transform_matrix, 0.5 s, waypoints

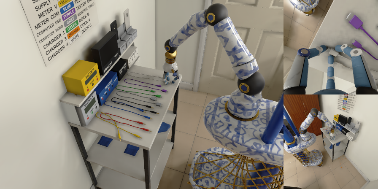R 488 -180 835, 0 0 -100, 100 7 0, 29, tips 0 -22 147, 20 11 146, -19 11 147. Base. Camera 180 912 1749, 31 -67 -67, -92 -38 -4
matrix: -0.072 0.997 0.001 0.488 0.997 0.072 -0.001 -0.180 -0.001 0.001 -1.000 0.835; gripper: 0.029; thumb: 0.000 -0.022 0.147; index: 0.020 0.011 0.146; middle: -0.019 0.011 0.147
base: 0.000 0.000 0.000

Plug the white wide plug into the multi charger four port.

matrix: -0.072 0.997 0.007 0.488 0.997 0.072 -0.013 -0.180 -0.014 0.006 -1.000 0.834; gripper: 0.017; thumb: 0.000 -0.015 0.147; index: 0.014 0.008 0.147; middle: -0.014 0.007 0.147
